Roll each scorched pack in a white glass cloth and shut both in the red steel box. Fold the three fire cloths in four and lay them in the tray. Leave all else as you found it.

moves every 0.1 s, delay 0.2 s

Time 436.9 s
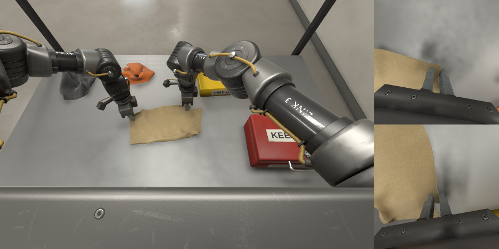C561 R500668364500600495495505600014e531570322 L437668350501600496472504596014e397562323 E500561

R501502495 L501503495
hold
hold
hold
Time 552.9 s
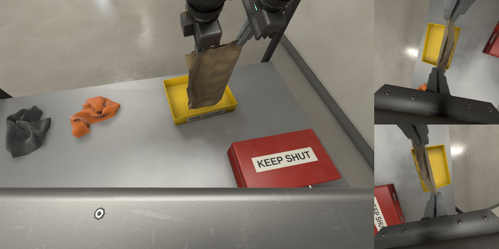C561 R536577357482594531475466591003e603505311 L507577349499594535525534409002e451493312 E500561

R497506507 L497507507
R499509504 L498509504
R500512502 L500512502
R500515501 L500515501
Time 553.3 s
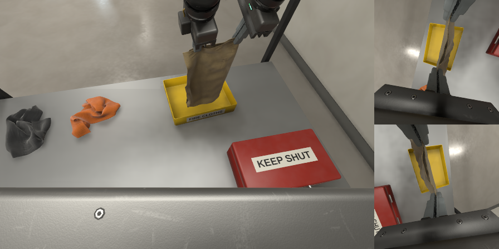C561 R535579361482593531475466590003e602507312 L506579353500594535525534409002e450495314 E500561

R499516502 L500517502
R499517502 L499517502
R498516503 L499516503
R498514505 L498514505501500501500
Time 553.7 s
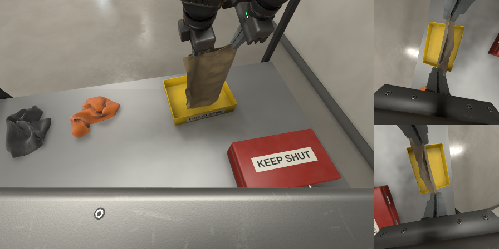C561 R535585362482593531475465590003e601510315 L506585354500594535525534409002e450499316 E500561

R498511508501500500500 L498512508502500501500
R497510513502500500500 L496509513503500501500
R495509518503500501500 L494509518
R493509521503500501500 L493508522503500500500
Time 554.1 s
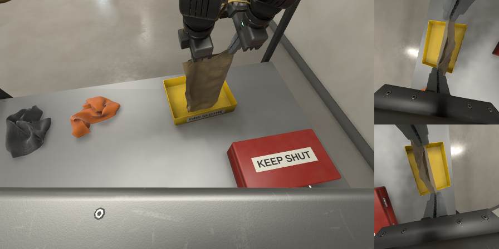C561 R534590364482593531475465590003e600514317 L505590356499593536525535410002e451503318 E500561

R493509524503500501500e489507507 L493508524503500500500
R493509524503500501500 L493509524503500501500
R493509523503500501500 L493510523503500501500e503508503
R494510522504500501500 L494511522503500501500
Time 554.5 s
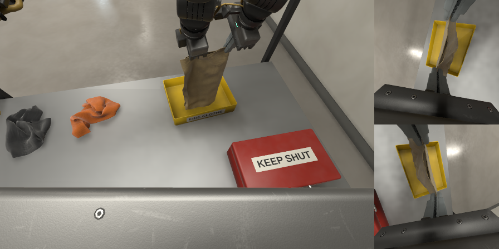C561 R532594373481592534475462589003e596517319 L503594365498592539525539411002e451507320 E500561

R494511522504500501500 L494511521504500501500
R494513522504500501500 L494513521
R493514521503500501500 L493514522504500501500
R493514520503500501500 L494514521504500501500
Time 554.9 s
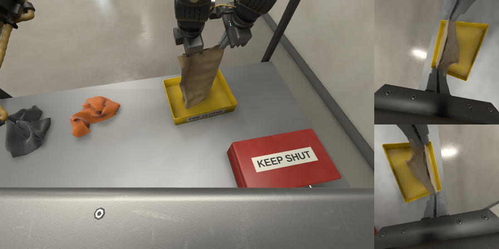C561 R529598382480590538475458587003e592522323 L500598374497590543524543413002e452511322 E500561

R495515520504501501500 L494515519
R495516518 L495515517502500500500
R495516517 L496516517
R495517516 L495517517
